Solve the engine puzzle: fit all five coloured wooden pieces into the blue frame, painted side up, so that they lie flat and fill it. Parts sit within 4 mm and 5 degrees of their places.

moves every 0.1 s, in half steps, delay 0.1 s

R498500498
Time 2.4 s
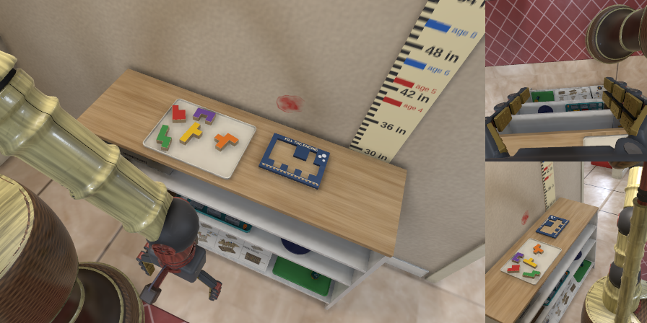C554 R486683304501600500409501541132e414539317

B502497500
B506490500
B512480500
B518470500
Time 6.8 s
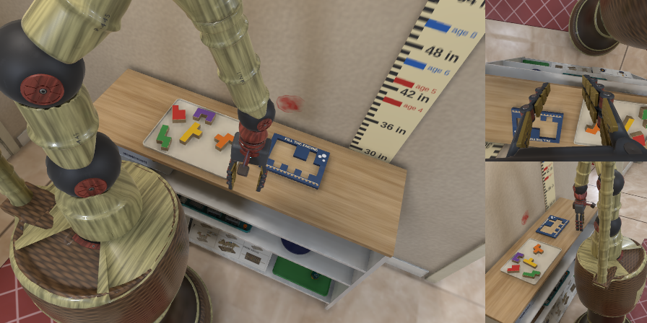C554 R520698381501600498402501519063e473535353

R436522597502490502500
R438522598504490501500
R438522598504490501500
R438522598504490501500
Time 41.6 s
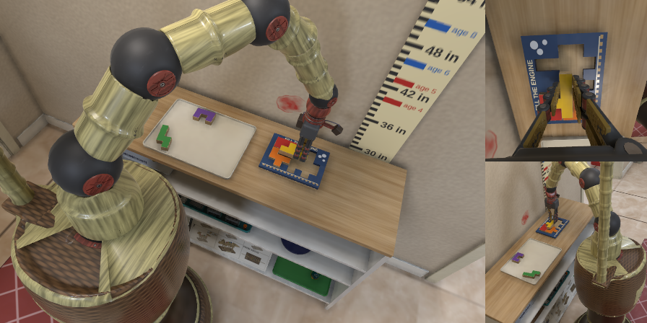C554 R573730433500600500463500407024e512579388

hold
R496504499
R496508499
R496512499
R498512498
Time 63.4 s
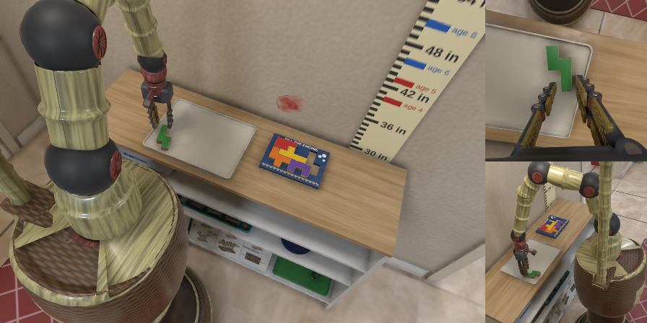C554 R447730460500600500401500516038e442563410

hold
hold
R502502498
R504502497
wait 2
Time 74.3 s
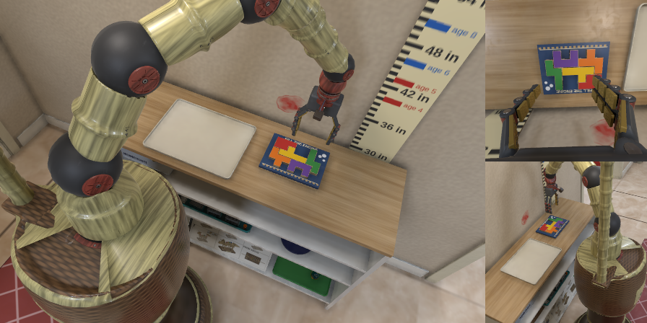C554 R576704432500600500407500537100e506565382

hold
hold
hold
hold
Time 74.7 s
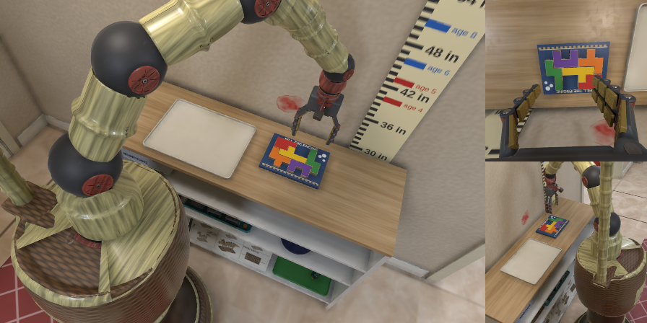C554 R576704432500600500407500537100e506565382

done
